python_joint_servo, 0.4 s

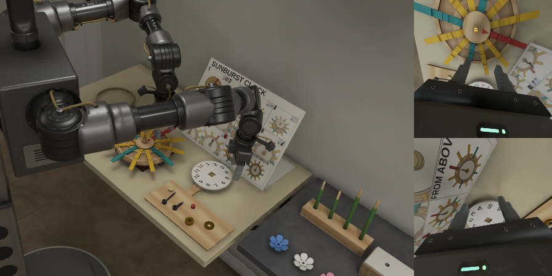R joints 92 5 -128 54 -60 28 -11, 633 -157 53, -8 4 -100, -42 -91 0, 66. L joints 97 5 -109 106 -70 0 125, 454 39 115, 3 -1 -100, 91 42 2, 54. Torso joints 753. Base. Camera -76 -1122 1138, 40 66 -63, 89 -44 10
right.servo_j([1.601, 0.080, -2.233, 0.937, -1.047, 0.485, -0.185])
right.gripper.move(0.066)
left.servo_j([1.697, 0.091, -1.897, 1.848, -1.226, 0.003, 2.174])
left.gripper.move(0.054)
torso.move(0.753)
base.move(0.000, 0.000, 0.000)

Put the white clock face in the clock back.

right.servo_j([1.586, 0.071, -2.241, 0.917, -1.038, 0.483, -0.188])
left.servo_j([1.669, -0.183, -1.896, 1.445, -1.207, 0.067, 2.655])
left.gripper.move(0.065)
torso.move(0.754)
